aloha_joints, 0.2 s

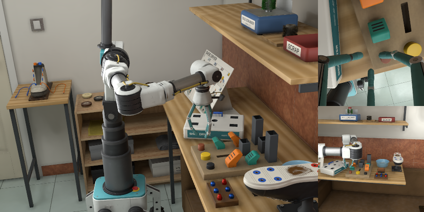R joints 81 83 -70 111 -90 95 -21, 431 -390 89, 1 0 -100, -66 -75 -1, 41, tips 0 -27 199, 23 14 200, -23 13 199. Torso joints 273. Base. Camera 203 -1986 888, 2 92 -38, 100 -5 -5
[1.407, 1.447, -1.218, 1.937, -1.576, 1.655, -0.362, 0.23, 0.000, -0.027, 0.199, 0.023, 0.014, 0.200, -0.023, 0.013, 0.199, 0.273, 0.000, 0.000, 0.000]

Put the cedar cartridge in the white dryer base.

[1.346, 1.534, -1.247, 1.926, -1.593, 1.568, -0.399, 0.23, 0.000, -0.027, 0.199, 0.023, 0.014, 0.200, -0.023, 0.013, 0.199, 0.273, 0.000, 0.000, 0.000]
